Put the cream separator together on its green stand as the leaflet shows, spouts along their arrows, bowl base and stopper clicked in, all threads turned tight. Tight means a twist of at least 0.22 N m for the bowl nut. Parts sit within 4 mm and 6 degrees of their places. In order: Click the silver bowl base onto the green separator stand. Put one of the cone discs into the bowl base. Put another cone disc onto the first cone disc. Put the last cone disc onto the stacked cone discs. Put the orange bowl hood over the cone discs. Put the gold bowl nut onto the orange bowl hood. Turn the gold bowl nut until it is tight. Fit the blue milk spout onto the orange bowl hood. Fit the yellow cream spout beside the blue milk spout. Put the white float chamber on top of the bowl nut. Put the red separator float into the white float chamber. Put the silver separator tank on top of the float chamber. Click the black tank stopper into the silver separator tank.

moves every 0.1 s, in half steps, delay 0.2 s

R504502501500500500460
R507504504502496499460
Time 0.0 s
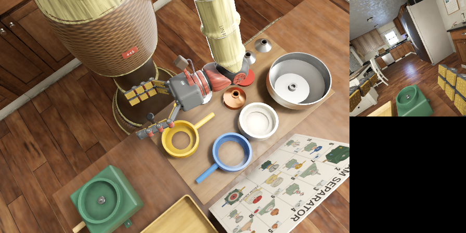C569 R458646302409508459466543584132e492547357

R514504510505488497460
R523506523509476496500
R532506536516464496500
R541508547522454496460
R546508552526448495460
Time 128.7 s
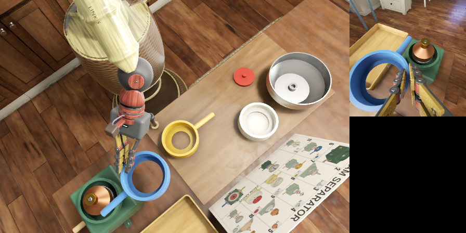C569 R444674274475573437407501537008e434548382

R388476454
R400496458
R415512464
R440524475
R465522484
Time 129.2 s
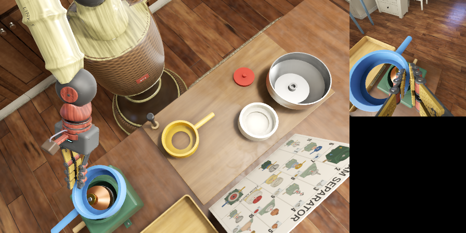C569 R415665263475573437407501537008e424544383

R488516492
hold
hold
hold
hold
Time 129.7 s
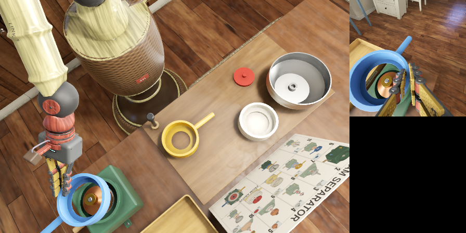C569 R405669259474573436407500538008e422547379

R504512499499502504500
R504520499500502506500
R506536500
R505546497
R504556501e489532464
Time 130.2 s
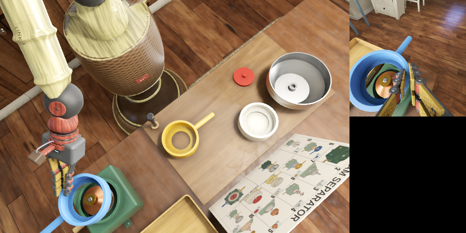C569 R405672259471572437408497539008e422548378

R504552499
R504552501
R504548499
R504538499
R504526499
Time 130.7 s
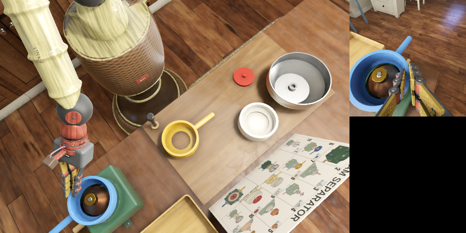C569 R405685259471572437408497539008e423555372

R504520499
R504516499
R505512497
hold
hold
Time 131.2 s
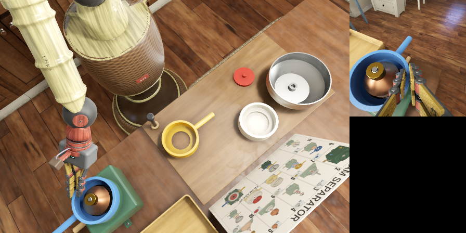C569 R405690259471572437408497539008e423559369

R502502499
hold
hold
hold
hold
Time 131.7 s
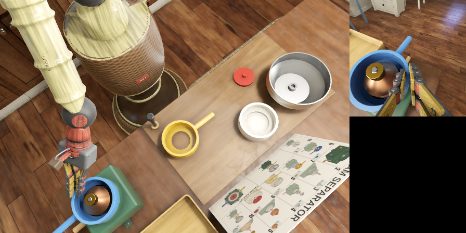C569 R405690259471572437408497539008e423559369

R504500501
hold
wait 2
R503500497500500500510
R503502497500500500509
hold
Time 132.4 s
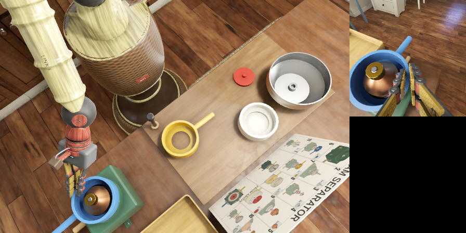C569 R405690260471572437408497539008e423559369

R504502499
hold
hold
R504500499
R507494498
R507486496
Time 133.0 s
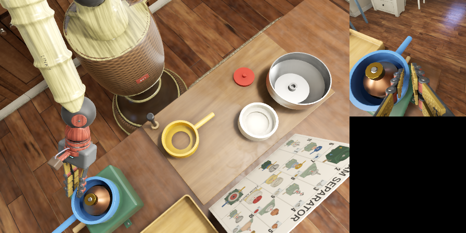C569 R405690259472572437408497539017e423559369

R507470496499500502500
R504460499
R504460499
R504472499
R505488497
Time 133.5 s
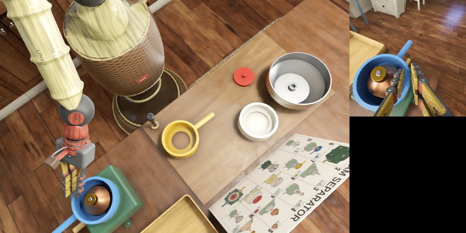C569 R405684259471572437408497539017e423556372

hold
hold
hold
R504500499
R511498505500502500513
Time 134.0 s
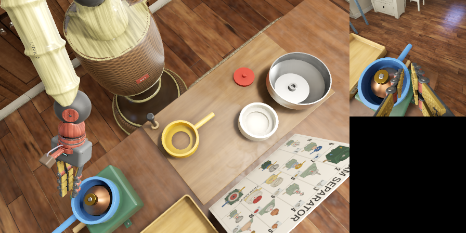C569 R405680259471572437408497539017e423553373

R522492517
R543490533500502500500
R563492551500502500500
R583502567501504498500
R595510576
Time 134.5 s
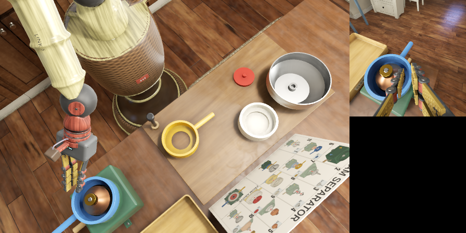C569 R410678264471572437408497540017e424551376

R600520582501506498500
R602528582
R602536582502506499500
R602538582
R600542582502504499500
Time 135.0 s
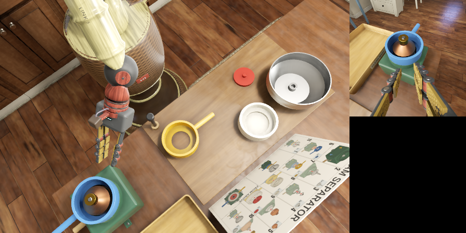C569 R434681285469572438410499543030e432550385

R598546581501504498500
R596554579501506498500
R594564574
R580574562502504499500
R560582546
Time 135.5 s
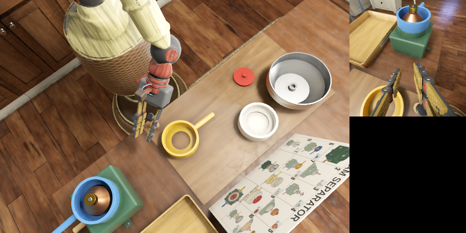C569 R458692306467572439412499547030e445554387

R538576529503502497500
R517562513
R508540502
hold
hold
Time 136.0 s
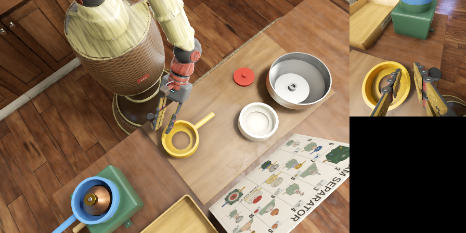C569 R468709315466573440413499549030e461564383

hold
hold
R504520501
R504538501
R503552503
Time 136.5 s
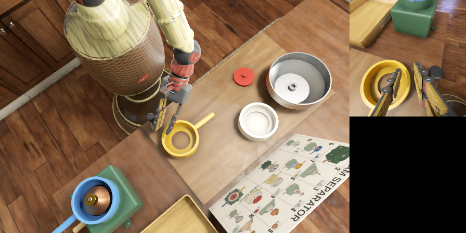C569 R469710315467573441413500549030e462566382

R506550500
R504546501
R504538499
R502526499
hold
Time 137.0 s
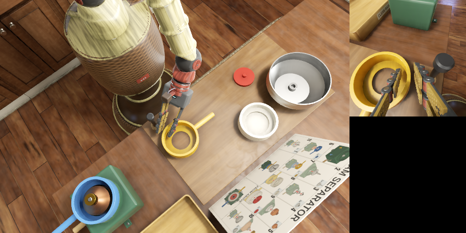C569 R469721316466573441413500549030e467573379

hold
hold
R502502499500498500470
hold
hold
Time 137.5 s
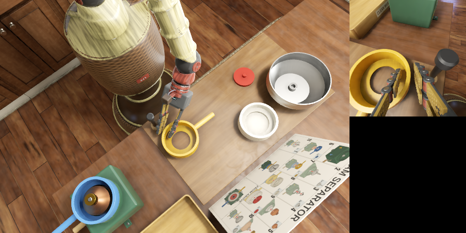C569 R469723315467573441413500549030e468576378

hold
hold
hold
hold
hold
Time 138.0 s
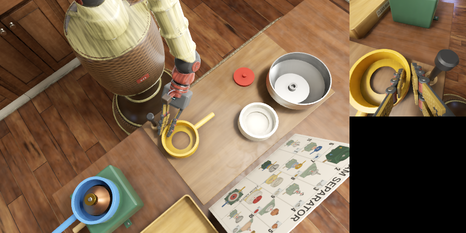C569 R469723315467573440412500548014e468576378

R504502499
hold
hold
hold
hold
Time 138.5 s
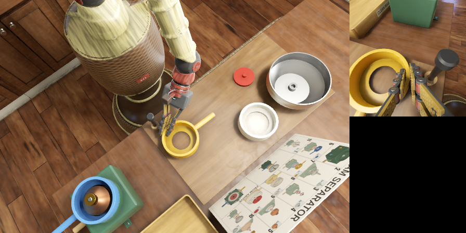C569 R469723315467573440412500548010e468576378

hold
R502484499
R501464496
R497440481
R486426461
R473414439
R461410425
